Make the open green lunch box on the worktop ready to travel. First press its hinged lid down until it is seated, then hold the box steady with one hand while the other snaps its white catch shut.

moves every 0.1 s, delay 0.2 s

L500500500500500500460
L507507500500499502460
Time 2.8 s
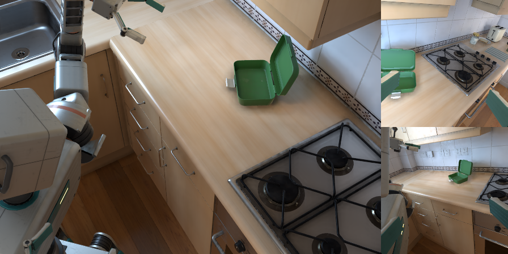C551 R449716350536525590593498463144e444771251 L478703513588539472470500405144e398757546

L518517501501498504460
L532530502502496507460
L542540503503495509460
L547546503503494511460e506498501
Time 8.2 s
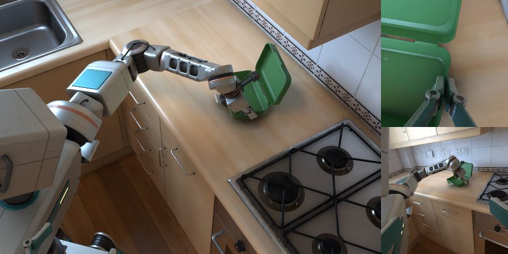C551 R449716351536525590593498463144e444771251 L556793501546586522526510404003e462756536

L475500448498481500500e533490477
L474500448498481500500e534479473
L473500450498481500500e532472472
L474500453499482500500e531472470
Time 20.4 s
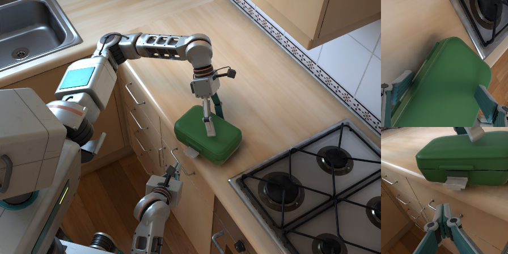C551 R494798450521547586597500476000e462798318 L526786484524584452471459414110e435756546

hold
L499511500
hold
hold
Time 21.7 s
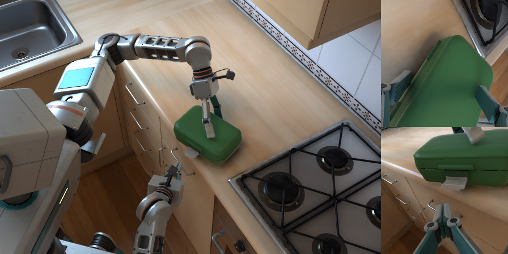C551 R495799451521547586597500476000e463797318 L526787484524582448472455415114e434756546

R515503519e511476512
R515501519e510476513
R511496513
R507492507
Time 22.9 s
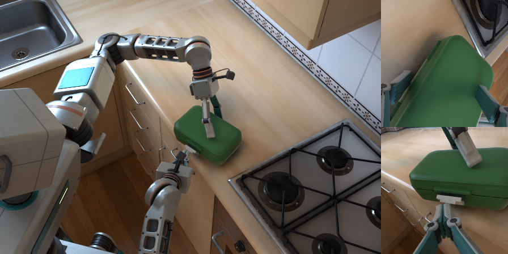C551 R501791459521547586597500476000e468783325 L525787484524582448472455415113e434756546

R508499509e504486507 L495510495
R508499509e504485506 L494510494
R507499508500500499500e502490506
R506499505 L495509495e502502500
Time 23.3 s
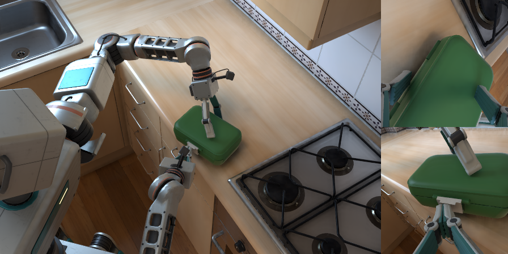C551 R503791461520547586597501477000e469779326 L525787484525582449472456415116e433756546

R502499498 L497509497e503502500
R496499491 L499509500e504501500
R491500485 L500509501e502499499
R488501483 Le501499500
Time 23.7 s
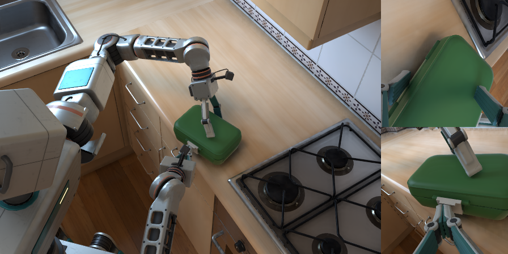C551 R503791462520547586597500477000e470778325 L525787484525582449472456415116e434757546

R490503488
R495503494
hold
hold
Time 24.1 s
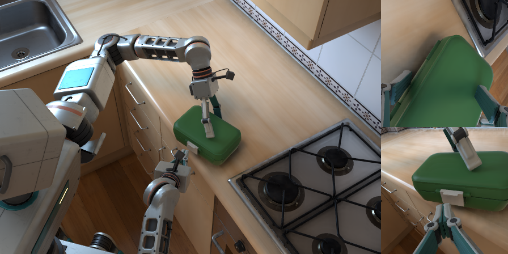C551 R499790457521547586597500476000e470780320 L525787484523582448471455416114e434757546

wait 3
R501501501
hold
hold
R499498493500500501540 L502502500509501498500
R497493485500500501540 L502493500515502497500
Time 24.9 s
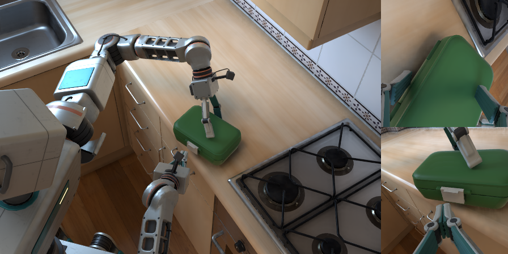C551 R499791457521547586597500476000e470780320 L525787484523582448471455416114e434757546

R495486475500500500540 L503483499520504495500
R493481470500500500540 L504475497523504494500
R492475468500500500540 L502471495522505494500
R492472468500500500540 L500473490522505495500
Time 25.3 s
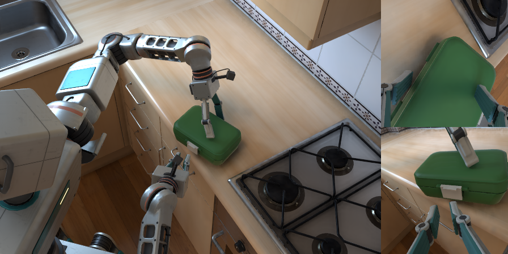C551 R498787450521547586597500476040e470779314 L526782484526589463466472410111e439754545

R493470469500500500540 L496482481522505495500
R493469471500499500540 L493490472522505495500e534480486
R493469472500499501540 L490496467522505495500e535477484
R493470474500500500536 L489500467522505495500e536475481
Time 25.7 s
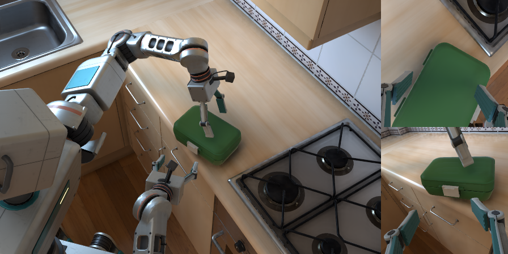C551 R495777439521547586597500476108e471773304 L525775478530594486460499408111e450748541

R494475478 L492507472522505495500
R496481483 L496515478521504495500
R498489490 L501521486520504495500
L503523492518504495500
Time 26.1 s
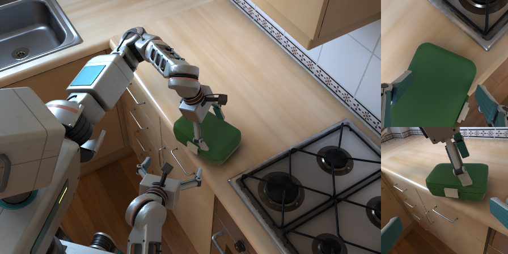C551 R493767430521547586597500476144e470768297 L522777468536593511456528415111e462741534

L506520499513504497500
L507516505508502499500
L508513507
L506513506
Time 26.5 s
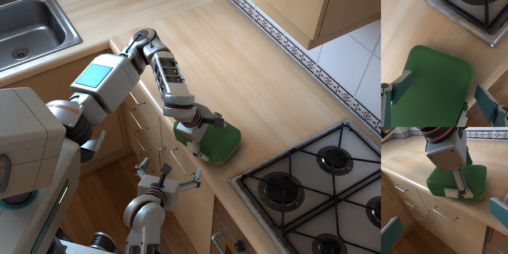C551 R493766430521547586597500476144e470767296 L524783467540589523454541421111e469739530

L503515504
L501516502
L500512501
hold
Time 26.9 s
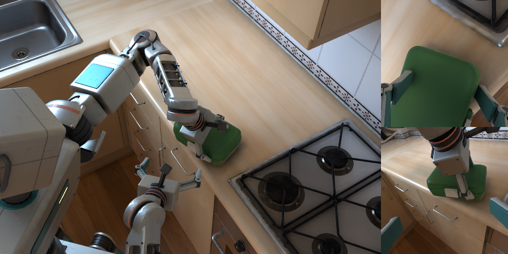C551 R493766430521547586597500476144e470767296 L525787468541588524454543422112e468740530

hold
hold
L500508501497500502506
hold
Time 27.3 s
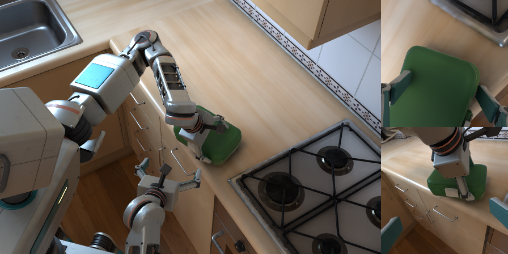C551 R493766430521547586597500476144e470767296 L525787468542587527455545423114e469740530

L499508501
hold
L499508501497501503490
L499507501
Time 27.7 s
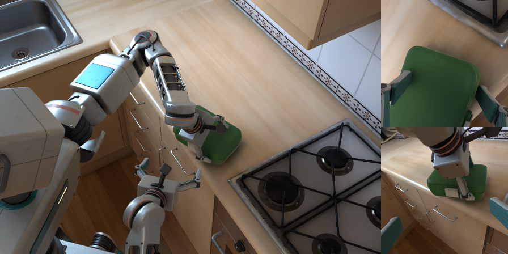C551 R493766430521547586597500476144e470767296 L525787468542587527455546423114e469740530

L500506502497501504490
L505506511497504504490
L512506522497509503490
L519507537497514503500
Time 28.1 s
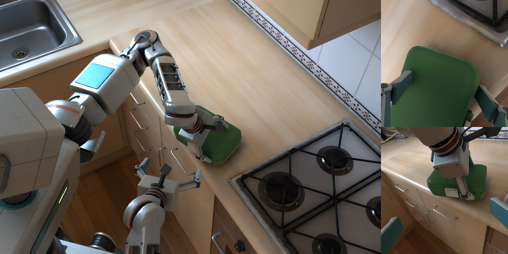C551 R493766430521547586597500476144e470767296 L526787469542587527454546424110e469740530

L525508547497518503490
L528508553497520503490
L529508555497521503490
L529508557497521503500
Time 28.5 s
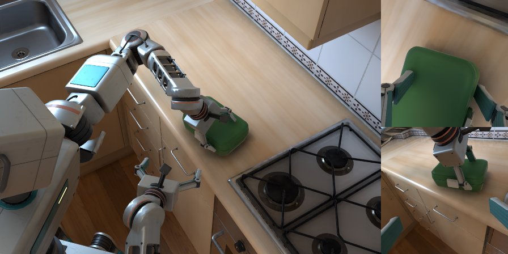C551 R493766430521547586597500476144e470767296 L533786482546587518440545434107e456747538

L529508558497521503500
L529508557497520503500
L529508557497520503500
L528508557498519503500
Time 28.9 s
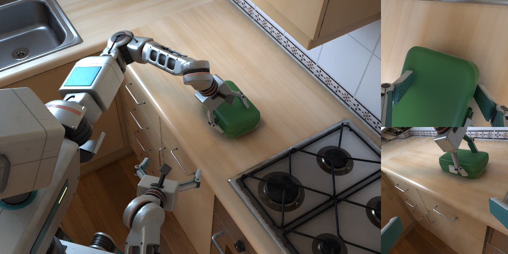C551 R493766430521547586597500476144e470767296 L544786503549587505424545453107e444752543

L528510559498519503500
L528511558499518503500
L526511554499518503500
L522511545499515503494
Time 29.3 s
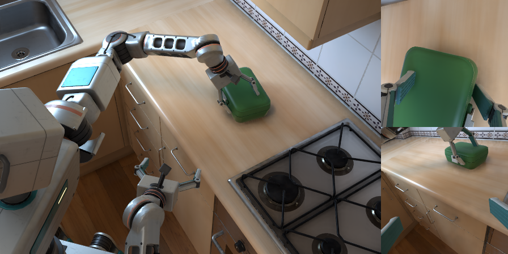C551 R493766430521547586597500476144e470767296 L552786519548587494416544469102e442752544

L517511536499511503500
L510511523499506503500
L505511513
L502511506
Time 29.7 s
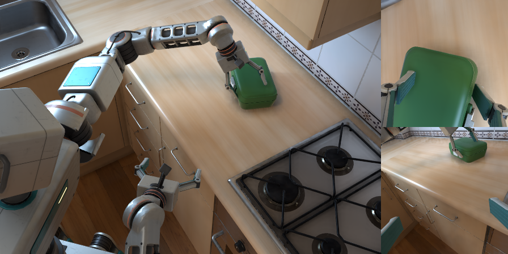C551 R493766430521547586597500476144e470767296 L558786532547587486412545483102e446751543

hold
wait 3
L498500502500499503540
L495489501500499503540
L490474499499500503540
